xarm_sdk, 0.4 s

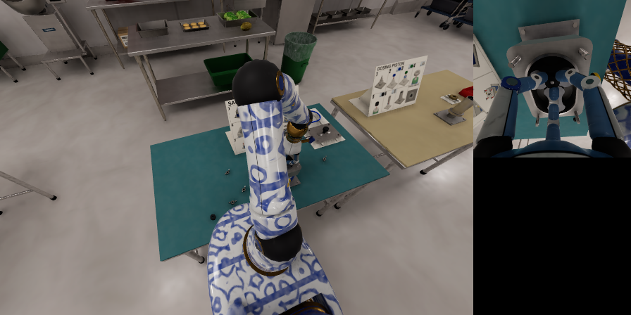R 360 -240 152, -1 0 -100, -80 60 0, 19, tips 0 -17 145, 16 6 145, -14 12 145. Base. Head -20 54. Camera 8 125 809, 55 -20 -81, -34 -94 0
arm.set_servo_cartesian([359.7, -240.1, 151.5, 179.8, -0.4, -127.0])
arm.set_gripper_position(111)
arm.move_thumb(0.0, -16.7, 145.3)
arm.move_index(15.9, 5.9, 145.3)
arm.move_middle(-13.5, 12.2, 145.5)
base.move(0.0, 0.0, 0.0)
head.move(-20.1, 54.5)

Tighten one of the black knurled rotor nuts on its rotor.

arm.set_servo_cartesian([360.1, -239.0, 154.4, 179.8, -0.4, -125.0])
arm.set_gripper_position(112)
arm.move_thumb(0.0, -18.1, 145.5)
arm.move_index(16.9, 6.5, 145.4)
arm.move_middle(-14.4, 12.5, 145.6)
base.move(0.0, 0.1, 0.0)
